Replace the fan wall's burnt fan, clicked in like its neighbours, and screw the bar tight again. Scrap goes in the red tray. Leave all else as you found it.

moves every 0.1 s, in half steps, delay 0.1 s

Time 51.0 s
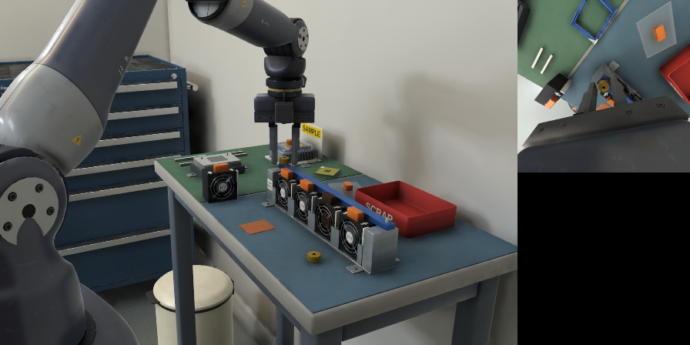C519 R510579490501600500598499482027e468485424

R499498497502610501500
R500498496500612500500
R499498497501610498500
R501498498501610498500
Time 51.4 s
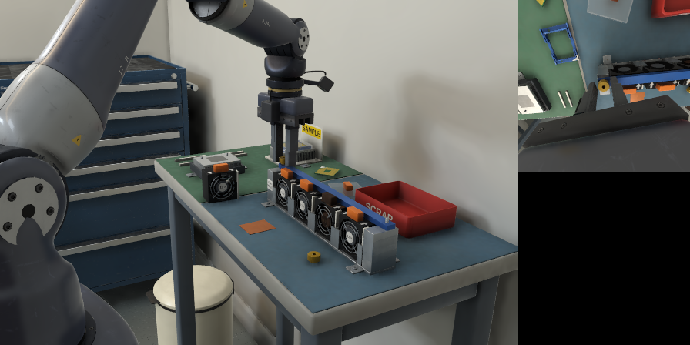C519 R510578490500600500553500415027e468485424

R501498498500610500500
R501498498500612500500
R499498497501612498500
R499498497501612498500
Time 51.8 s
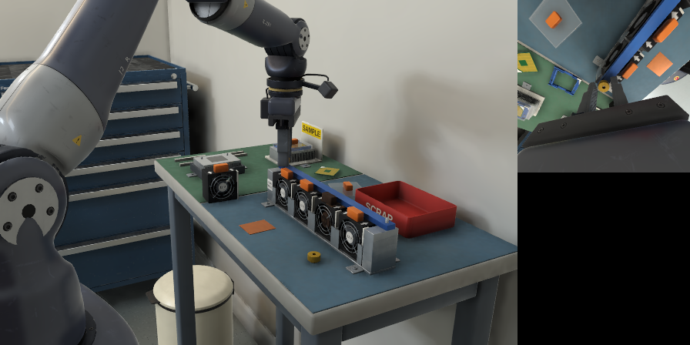C519 R510578490500600499473499404027e468485424

R499498497503612499500
R499498497503612499500
R499498497500608500500
R501498498500582500500
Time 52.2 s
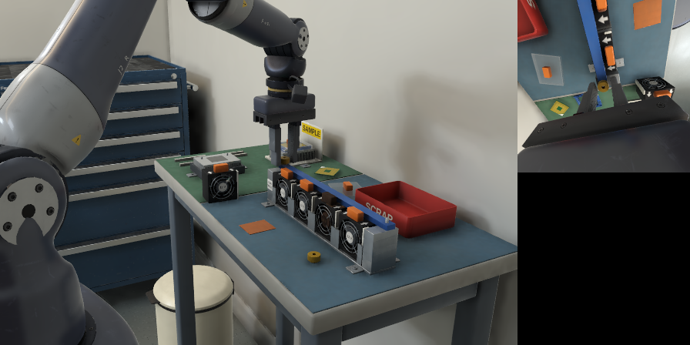C519 R510578490500600500411500455027e468485424

R501498498500548500485
R499498497500508500500
R499498497500472500500
R499498497500432500500
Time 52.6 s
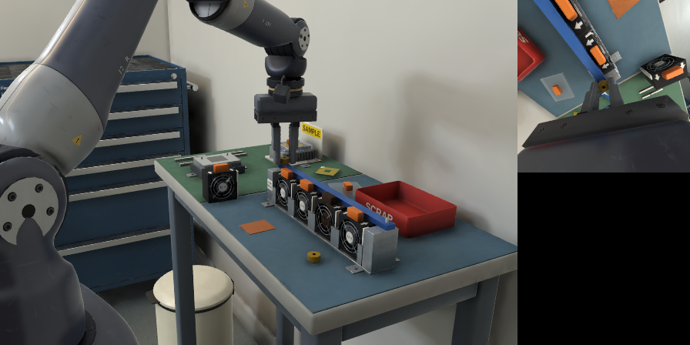C519 R510578490500600500402500479018e468485424

R499498497500402500500
R499498497500390500492
R499498497499390502500
R499498497499390502500
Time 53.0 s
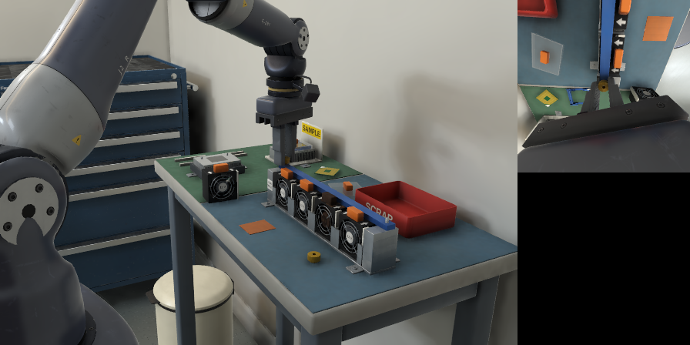C519 R510578490500600500440500420018e468485424

R499498497499388502500
R499498497499388502500
R499498497499388502500
R499498497499388502500
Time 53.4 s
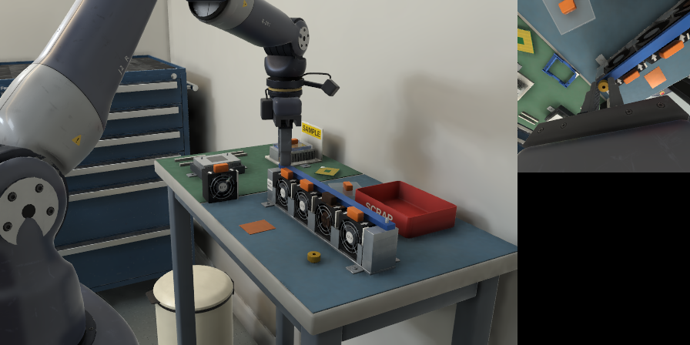C519 R510578490500600500529500404018e468485424

R499498497498390499500
R499500497500390500500
R499500497499390502500
R499500497497390501500
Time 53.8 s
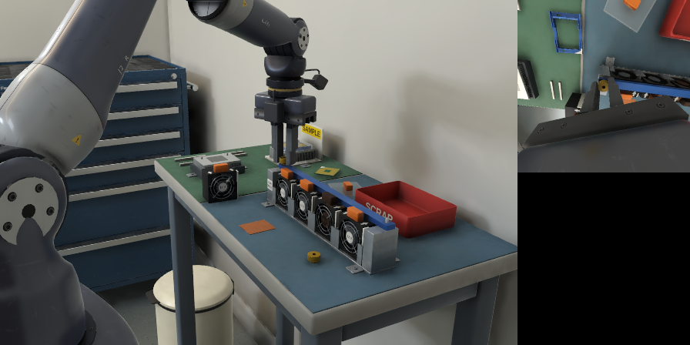C519 R510578490500600500585500448018e468485424

R499500497500388500500
R499500497500388500500
R499500497500390500500
R499500497499388502500
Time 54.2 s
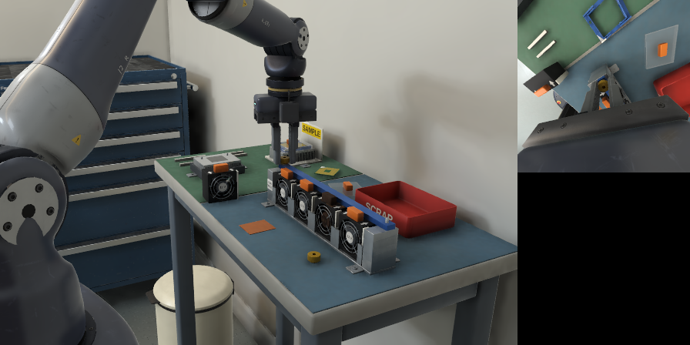C519 R510578490500600500593500538018e468485424

R499500497499388502500
R499500497500388500500
R499500497500388500500
R499500497500390500500
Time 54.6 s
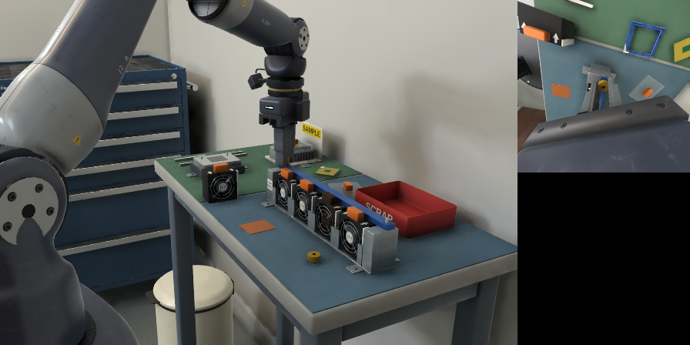C519 R510578490500600500543499590018e468485424

R499500497500388500500
R499500497497388501500
R499500497497394501500
R499496497500420500500
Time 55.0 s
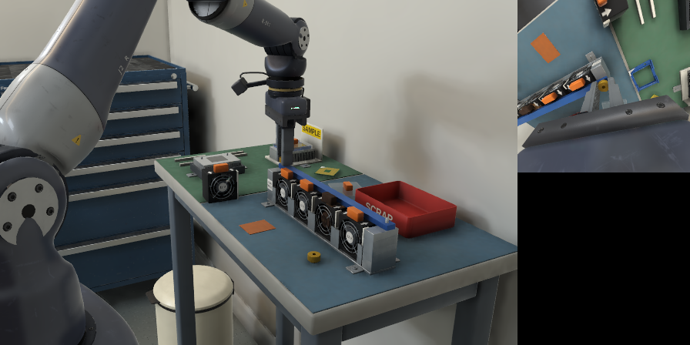C519 R510578490500600500463500593018e468485424

R499494497500448500500
R499494497500474500500
hold
hold
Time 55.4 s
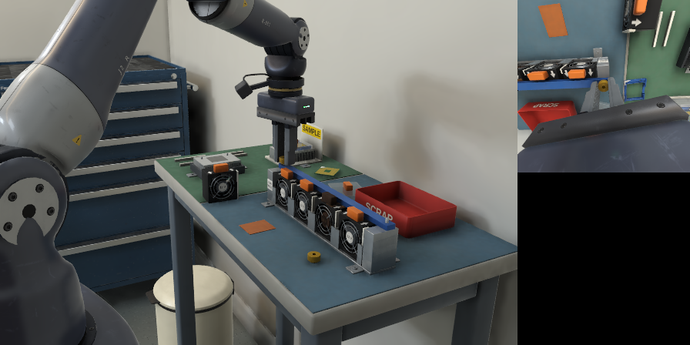C519 R510578490500600500434500575018e468485424

R499496497500516500510
R499498497500538500509
R499498497500570500500
R499498497500598500500
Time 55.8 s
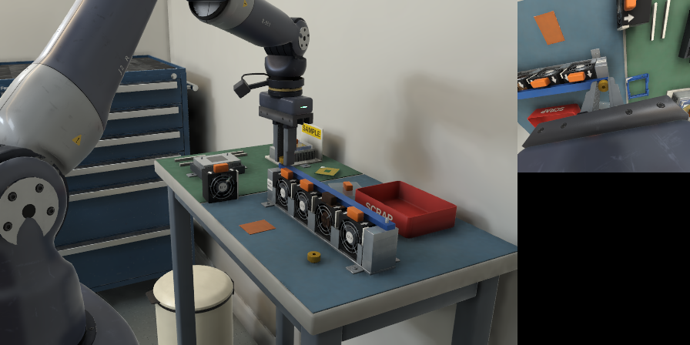C519 R510578490500600500449500586018e468485424

R499498497501612498500
R499498497501612498500
R501498498500610500500
R501498498500612500500
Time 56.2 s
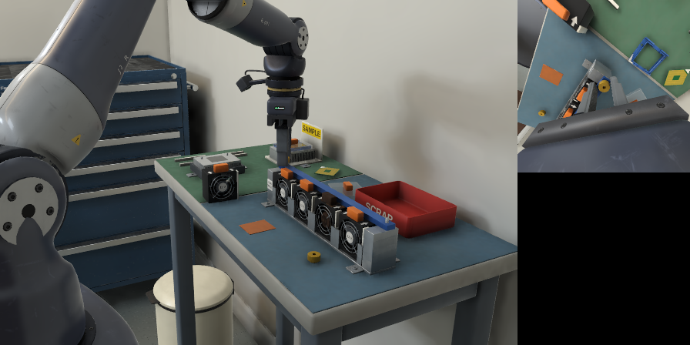C519 R510578490500600500528500596027e468484423

R499498497501612498500
R499498497501610498500
R501498498500612500500
R501498498500612500500
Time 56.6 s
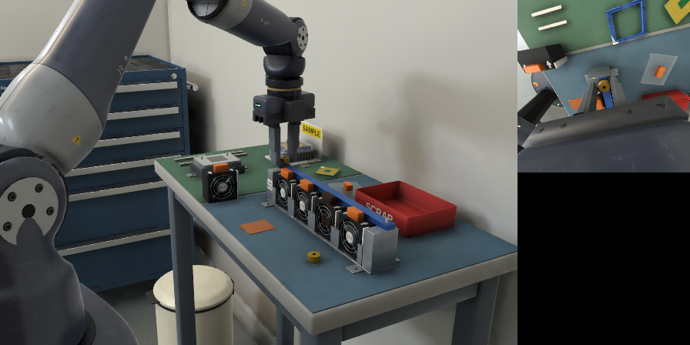C519 R510578490500600500590500544027e468485424

R499500497501612498500
R499498497501610498500
R500498496502610501500
R501498496502610501500
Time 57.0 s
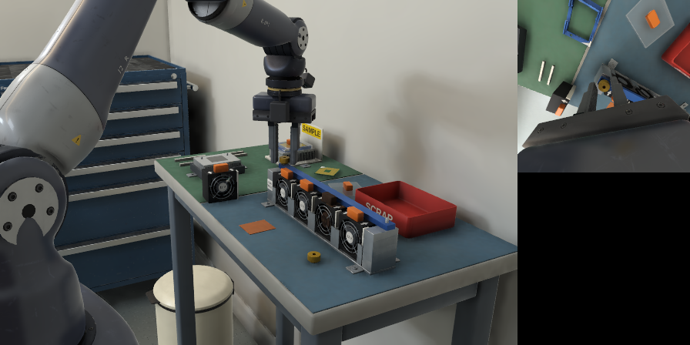C519 R510578490500600500588500453027e468485424

R501498498501610498500
R498498499501610498500
R499498497500612500500
R499498497500612500500
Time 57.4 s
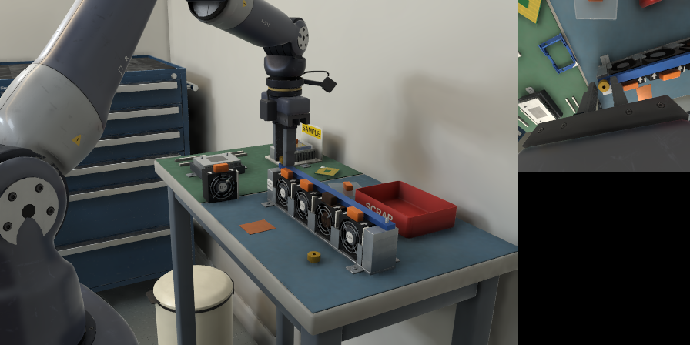C519 R510578490500600500535500406027e468485424

R499498497501612498500
R499498497501610498500
R501498498503612499500
R501500498503612499500
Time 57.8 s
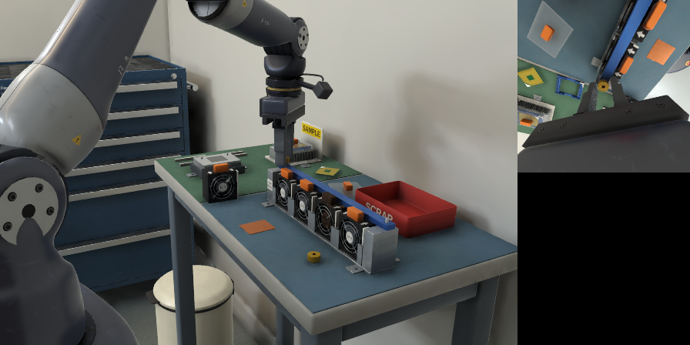C519 R510578490500600499454500411027e468485424

R499498497500612500500
R499498497500606500500
R501498498500582500500
R499498497500548500485
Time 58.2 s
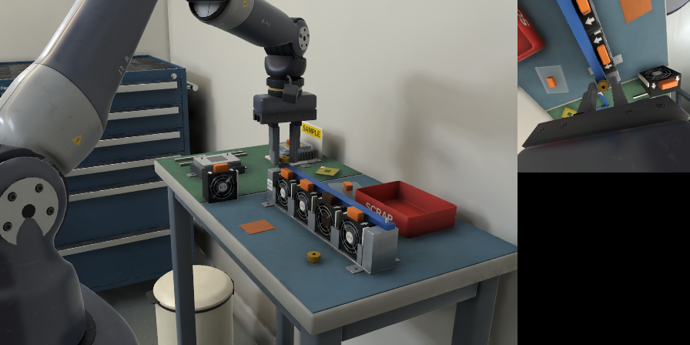C519 R510578490500600500404500471027e468485424

R499498497500508500500
R499498497501472498500
R499498497500434500500
R499498497499404502500
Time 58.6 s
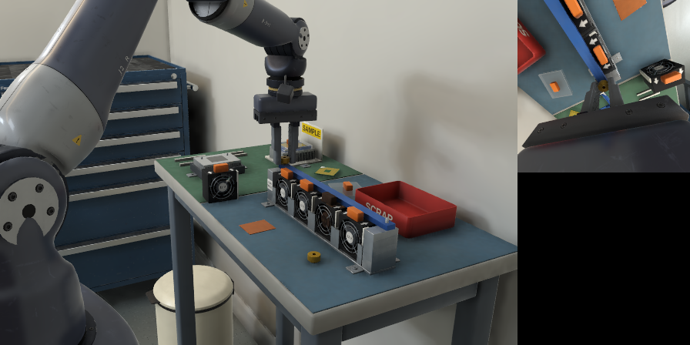C519 R510578490500600500405500468018e468485424

R499498497499390502492
R499498497502388501500
R499498497499388502500
R499498497499388502500
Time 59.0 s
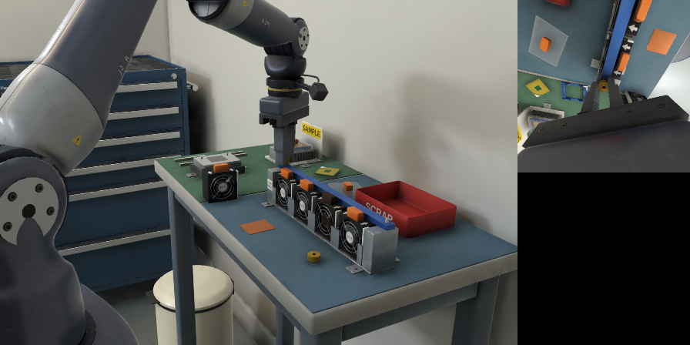C519 R510578490500600500467500405018e468485424

R499498497499390502500
R499498497499388502500
R499498497499388502500
R499498497499388502500
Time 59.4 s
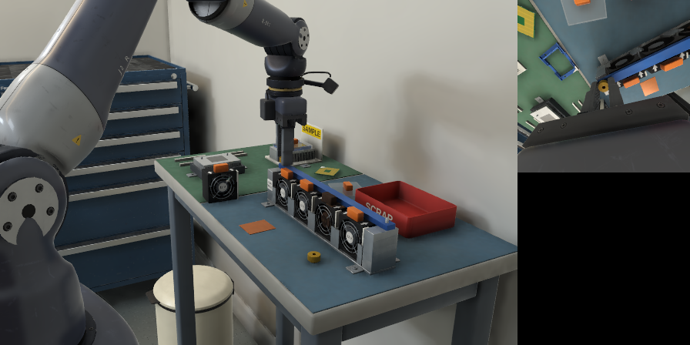C519 R510578490500600500539500408018e468485424

R499498497500388500500
R499498497500388500500
R499498497499390502500
R499498497499390502500
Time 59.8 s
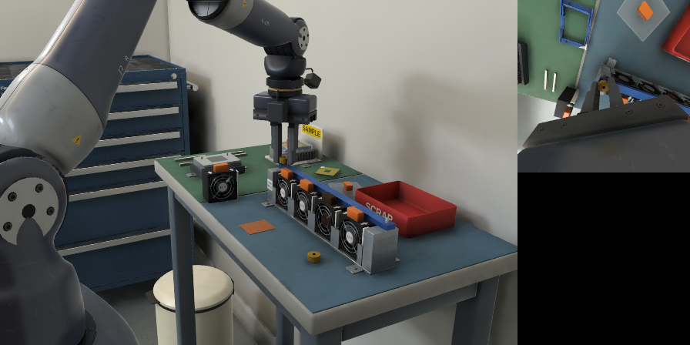C519 R510578490500600500595500467018e468485424

R499498497500390500500
R499498497500390500500
R499498497500388500500
R499498497500388500500
